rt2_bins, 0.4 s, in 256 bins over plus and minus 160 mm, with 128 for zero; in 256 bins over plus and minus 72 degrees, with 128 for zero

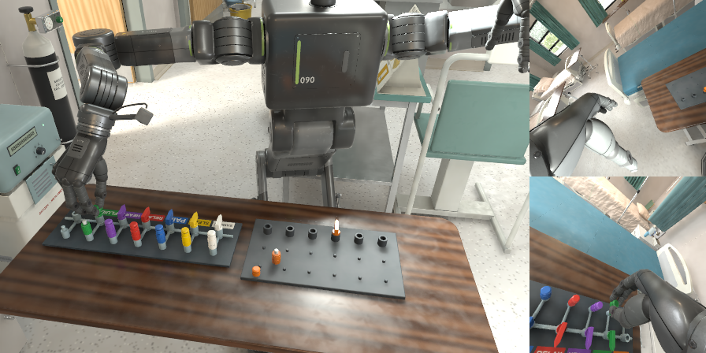R 402 -506 971, 0 0 -100, 88 -48 0, 5, tips 15 36 124, 24 56 125, 6 56 125, -10 43 56, -22 42 51. L 352 267 1227, 0 0 -100, -100 0 0, 96, tips 15 12 123, 21 -106 124, 4 -106 125, -13 -107 122, -28 -104 102. Base. Camera 1052 -239 1476, -82 8 -57, 9 100 0

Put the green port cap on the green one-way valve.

0 123 111 117 129 128 130 255 128 128 128 128 128 128 128 128 128 128 128 128 128 128 128 128 128 128 128 128 128 0 128 128 128 128 128 128 128 128 128 128 128 128 128 128 128 128 128 128
